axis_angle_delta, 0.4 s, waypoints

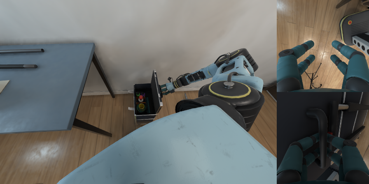R 346 -398 521, 34 63 -70, -34 -61 -71, 0, tips 19 -8 129, 19 6 129, -19 7 129, -19 -6 129. L 219 464 916, 0 -1 -100, -28 -96 0, 37, tips 19 26 132, 19 -26 131, -19 -26 131, -19 26 131. Base. Head -32 60. Camera 108 -36 1204, 43 -26 -87, -53 -85 0

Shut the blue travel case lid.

right position: 2.7 4.9 0.9; rotation: -0.88 0.48 0.02 17.2; gripper: 0.7; thumb: 0.0 -0.4 0.2; index: 0.0 0.6 0.2; middle: 0.0 0.5 0.3; ring: 0.0 -0.6 0.2
left position: 0.0 0.1 0.0; rotation: -0.99 -0.11 -0.04 0.1; gripper: 3.7; index: 0.0 0.0 0.0; middle: 0.0 0.0 0.0; ring: 0.0 0.0 0.0
base: 0.0 0.0 0.0
